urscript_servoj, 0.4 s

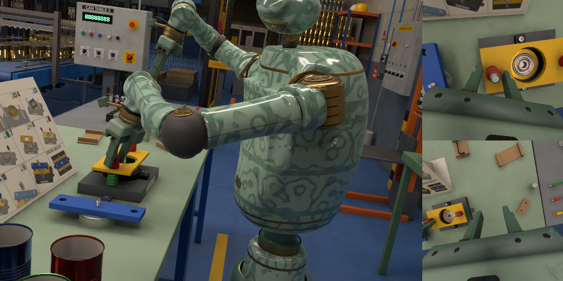R joints 128 75 -89 129 -129 127 25, 396 -341 303, 34 -10 -94, -28 -96 0, 42. L joints 82 20 -80 102 -147 101 13, 495 6 101, 26 -19 -95, -58 -82 0, 42. Torso joints 323. Base. Camera 466 1118 470, -19 -95 -25, -98 16 13
servoj([2.2300, 1.3108, -1.5523, 2.2521, -2.2540, 2.2127, 0.4278]) # right
rq_move(158) # right
servoj([1.4384, 0.3508, -1.3972, 1.7791, -2.5715, 1.7640, 0.2278]) # left
rq_move(157) # left
set_torso([0.323])
set_base([0.000, 0.000, 0.0000])

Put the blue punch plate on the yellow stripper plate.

servoj([2.2299, 1.3097, -1.5524, 2.2520, -2.2541, 2.2127, 0.4286]) # right
servoj([1.4822, 0.4007, -1.3792, 1.8666, -2.5524, 1.8248, 0.2623]) # left
rq_move(64) # left
set_base([0.000, 0.000, 0.0004])
